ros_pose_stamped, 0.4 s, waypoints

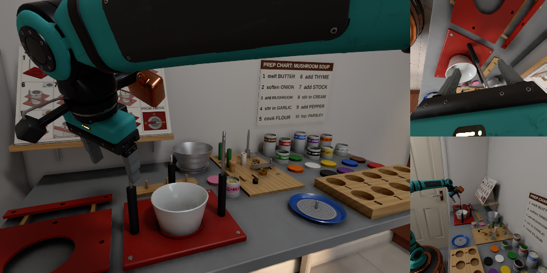R 470 360 192, 42 -5 -91, 57 79 22, 84. Base. Camera 65 265 353, 95 -18 -26, -18 -98 1
pose: {position: {x: 0.4699, y: 0.3598, z: 0.1924}, orientation: {x: 0.320, y: 0.922, z: 0.048, w: 0.212}}
gripper: {position: 0.0841}
base: {forward: 0.0000, left: 0.0000, turn_left: 0.000}

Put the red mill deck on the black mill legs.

pose: {position: {x: 0.5212, y: 0.4667, z: 0.1965}, orientation: {x: 0.539, y: 0.839, z: 0.033, w: 0.068}}
base: {forward: 0.0010, left: -0.0003, turn_left: 0.000}
